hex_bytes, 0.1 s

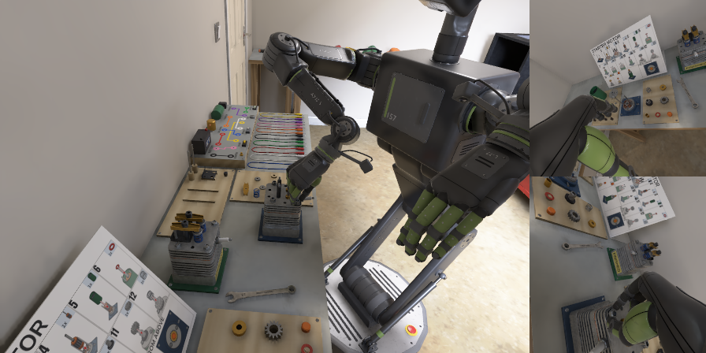R 103 520 657, -17 97 20, -79 -1 -61, 4, tips 16 34 123, 15 62 126, 7 44 63, -10 41 56, -22 41 52. L 260 313 329, 0 100 0, 90 0 43, 96, tips 15 12 123, 21 -106 124, 4 -106 125, -13 -107 122, -28 -104 102. Base. Camera 652, 1 56 83, 100 -2 0

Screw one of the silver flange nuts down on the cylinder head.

7F87FE80674E80A566F358027ED7FD80080080080180181A8027F181E800800800800800800800800800000800800800800800800800800800800800800800800800800800800
